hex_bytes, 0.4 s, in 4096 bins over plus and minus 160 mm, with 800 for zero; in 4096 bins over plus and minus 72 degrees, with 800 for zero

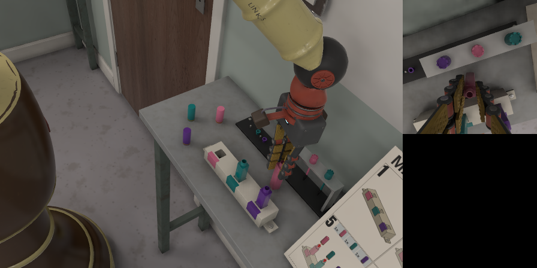R 212 654 484, 0 100 0, 29 0 -96, 19. Base. Camera 729, 5 76 65, 100 -7 0

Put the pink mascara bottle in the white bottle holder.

80580474E8017FD7DCE61800800800
